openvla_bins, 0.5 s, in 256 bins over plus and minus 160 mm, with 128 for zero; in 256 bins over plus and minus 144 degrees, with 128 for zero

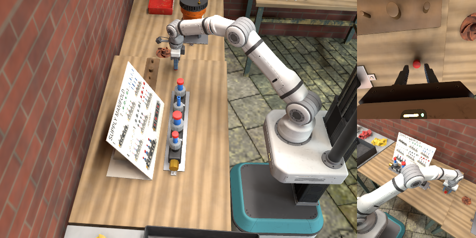R -12 -290 1822, 1 63 78, 7 -78 63, 41. Base. Camera 1276, 1 -63 -78

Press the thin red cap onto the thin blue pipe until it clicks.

126 137 140 128 128 128 81 128 128 128
